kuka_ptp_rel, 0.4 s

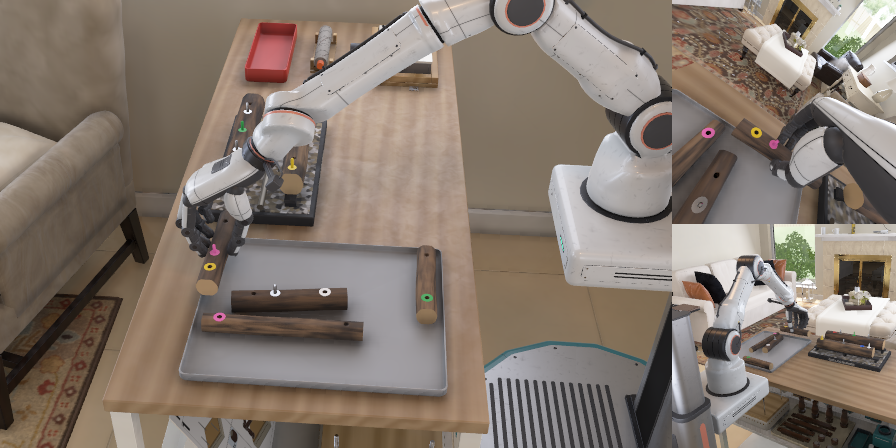R joints -12 44 81 -24 23 20, 813 158 83, 0 0 -100, 100 3 0, 31, tips 23 42 176, 30 94 178, 6 93 178, -18 91 173, -39 92 155. Torso joints 527. Base. Camera 516 1390 1072, 5 -80 -60, -100 -8 2

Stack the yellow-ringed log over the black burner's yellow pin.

PTP_REL {A1 5.95, A2 -6.72, A3 1.02, A4 24.77, A5 5.58, A6 -38.81}
GRIP(16.1)
SET_ring({ring_x 0.7, ring_y -1.6, ring_z -0.3})
